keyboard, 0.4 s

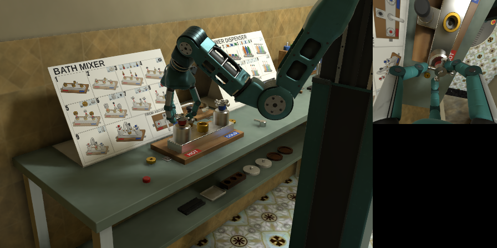R -21 403 1042, 0 100 0, 52 0 -85, 37, tips 0 -24 151, 26 15 151, -23 13 151. Base. Camera 526, 0 38 92, 100 -1 0

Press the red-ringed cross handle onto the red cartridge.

> f1 x15 thumb -1 3 -3 index 2 -2 3 middle -2 -5 -1
